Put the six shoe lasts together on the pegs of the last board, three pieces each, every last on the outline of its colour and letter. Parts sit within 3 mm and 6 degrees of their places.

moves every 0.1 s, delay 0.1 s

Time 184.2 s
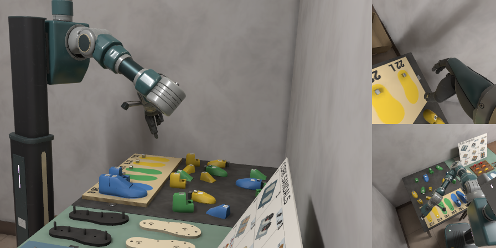C512 R470595644529595507483498598067t515506624i524587625m507588626r490540566l479539560e483540537

hold
hold
hold
hold
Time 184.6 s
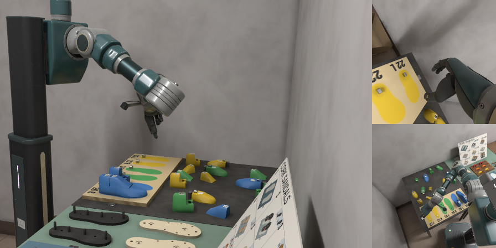C512 R470595642529595507483498598067t515506624i524587625m507588626r490540566l479539560e483540537

hold
hold
R499499499500501500500
R504500497500505501500
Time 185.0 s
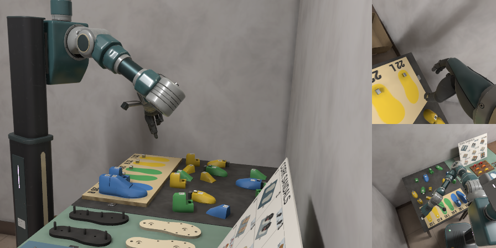C512 R470595643529595507483498598067t515506624i524587625m507588626r490540566l479539560e484540537

R510500493500511502500
R516500488500518502500
R520499485500523503500
R525499482500527504500
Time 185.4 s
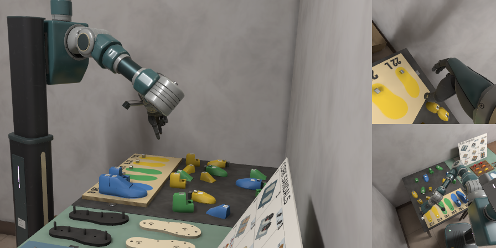C512 R475595639527596502501498600067t515506624i524587625m507588626r490540566l479539560e483539535

R529499480500531505500
R531499478501533505500
R531499478502533504500
R531500478502533504500
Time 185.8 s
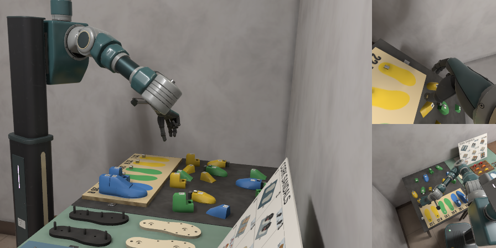C512 R487595631518598493543498590067t515506624i524587625m507588626r490540566l479539560e481538531

R531500478502533504500
R531500477503533503500
R531499477504533503500
R531499476504533502500
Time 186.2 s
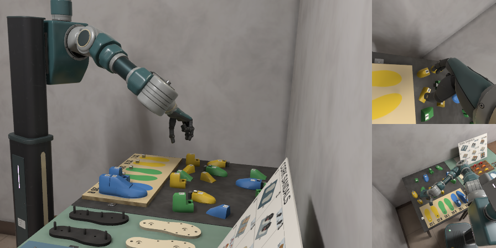C512 R500595621508599491579499561067t515506624i524587625m507588626r490540566l479539560e478538528

R531499477504533502500
R530500477504533501500e491513501
R530500477505533501500e492513503
R530499476505533500500
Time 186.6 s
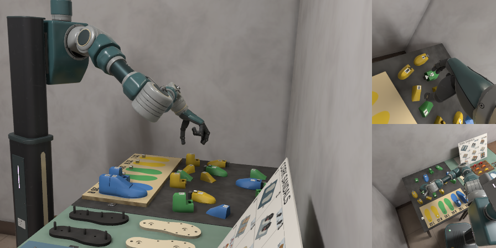C512 R513595612501600496598499518067t515506624i524587625m507588626r490540566l479539560e474543527

R530500476505533500500
R530499477505533499500
R530499477505533498500
R529499477504533497500e500514514
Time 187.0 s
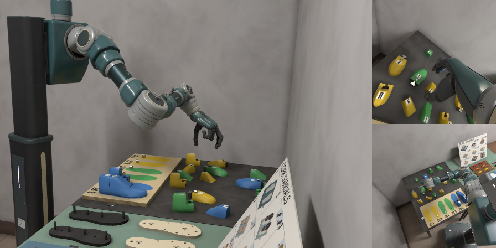C512 R526595603501600504596500471067t515506624i524587625m507588626r490540566l479539560e470550529

R529500477504533497500e502512516
R529500477504533496500e504512519
R529500477504533496500e505511521
R529499477503533495500
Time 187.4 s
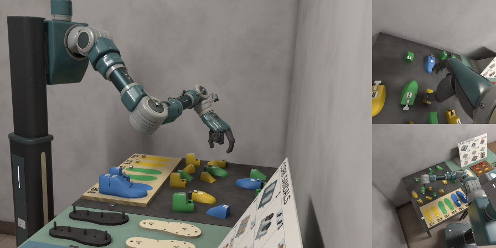C512 R539596593507599509572501431067t515506624i524587625m507588626r490540566l479539560e470555536

R529499477502533495500
R529499478502533495500
R529499478502533494500
R528500478501533494500
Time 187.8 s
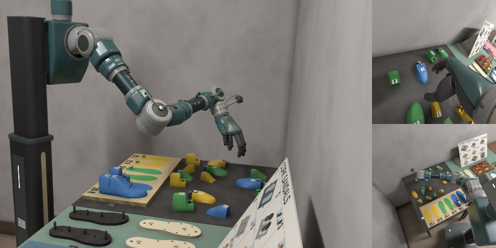C512 R552596584517598507533501406067t515506624i524587625m507588626r490540566l479539560e474559546

R528502478500532494500
R528506479500531494500
R526511480499530494500
R520517484499524495500
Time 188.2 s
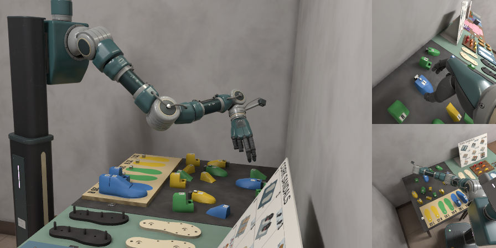C512 R564598575526597498488501401067t515506624i524587625m507588626r490540566l479539560e480558560

R514522489499517496500
R507521494499509498500
R501516497
R499508499
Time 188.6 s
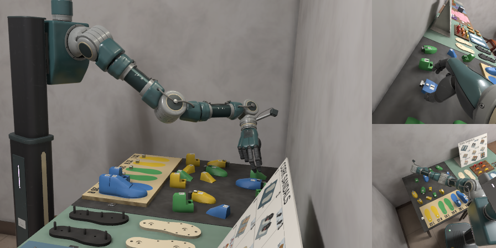C512 R570606571528596491467501406067t515506624i524587625m507588626r490540566l479539560e486554572

hold
hold
R498499500
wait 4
R498498499
hold
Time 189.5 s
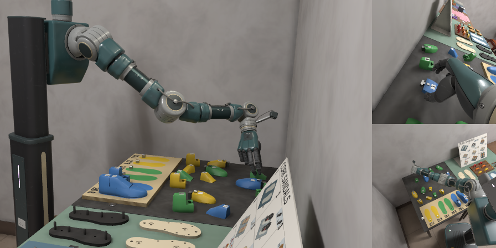C512 R570608571528596491467501406067t515506624i524587625m507588626r490540566l479539560e486554572

R498498499
hold
hold
R498510500
R498521500
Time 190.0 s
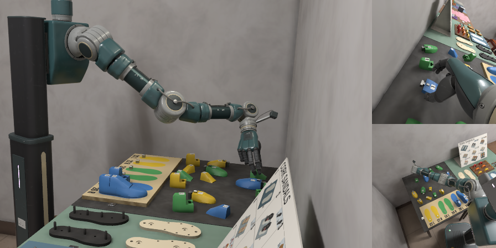C512 R570608571528595491467501406067t515506624i524587625m507588626r490540566l479539560e486554572

R498529500
R498528499500500499500
R498523499
R497516500
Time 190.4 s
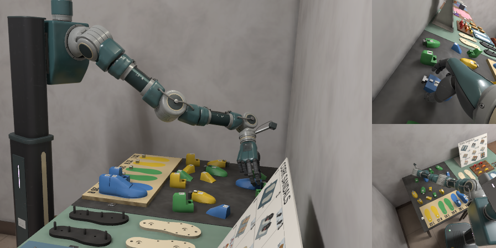C512 R570620571528595491467501406067t515506624i524587625m507588626r490540566l479539560e486554576

R498507500
hold
R498498499
hold
hold
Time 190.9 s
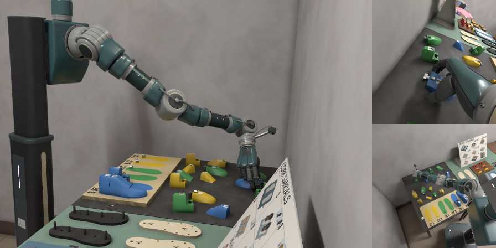C512 R570623571529595491467501406067t515506624i524587625m507588626r490540566l479539560e487553579

hold
Rt500505500i500495500m500495500
hold
Ri500495500m500495500
Rt500504500i500495500m500494500
Rt500504500i500495500
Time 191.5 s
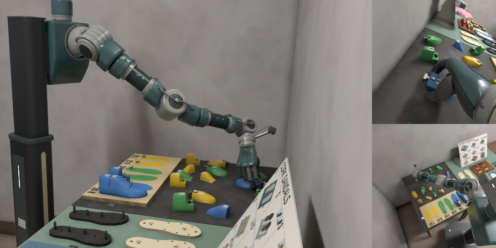C512 R570623571529595491467501406058t515510624i524583625m507583626r490540566l479539560e487553579

Rt500504500i500495500m500494499
Rt500499500i500495500m500500499
Ri500495500
Rt500501500i499500500m500499500
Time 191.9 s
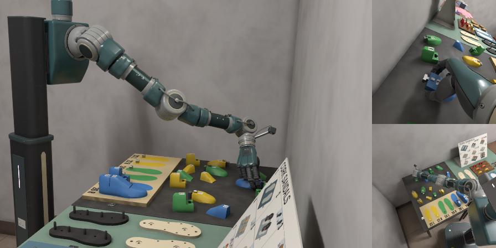C512 R570623571529595491467501406052t515511625i524577625m507580626r490540566l479539560e487553579

Rt500514499i499496499m499493499r500500499l500500499
Rt501525496i499491498m499488497r500500497l500500497
Rt502531494i499486497m499486496
R498494500t502529494m500486496r500500497l501500497
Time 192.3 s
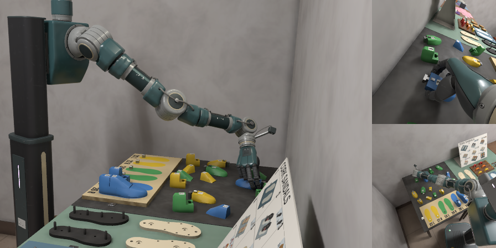C512 R570623571529595491467501406049t515513624i524576625m506579625r490540565l479539558e487553579

R498486500t502530493i499485497m500484496r500500497l501501498
R498475499l501501498
R497466499r500500497l500500498e500499483
R495458499500498500500
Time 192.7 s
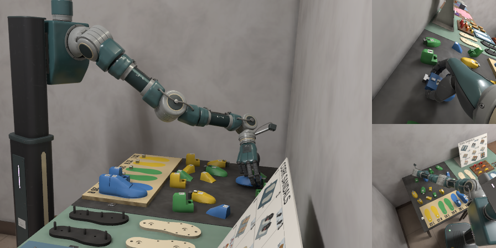C512 R570618571529595491467501406048t515514624i524575625m507578625r490540561l479540555e486555576

R491453498500493500500r500501497l500500498
R482457496501485500500
R473468494500476500500
R466480493500470501500r500501498l500501498
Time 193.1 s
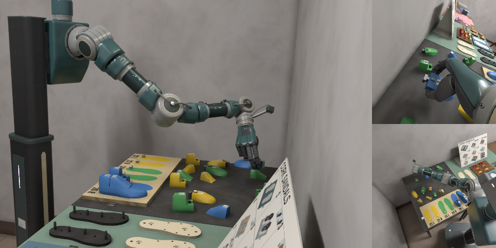C512 R567601570530595494477501403048t515514624i524575625m507578625r490541558l479540553e482557562

R464489492500468501500
R465494493500467501500e464497442
R465497493499467501500r499502499l500501499e463492445
R466498493500468501500e461489450
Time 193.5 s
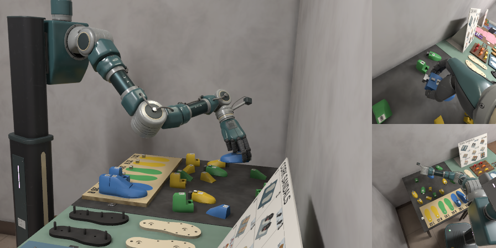C512 R553596567529595507520501402048t515514624i524575625m507579625r490541556l478541551e468559538

R465499493500468501500e458487454
R466499493500468500500e456484458
R466500493500468500500e456481461
R467500493500469500500e457478465
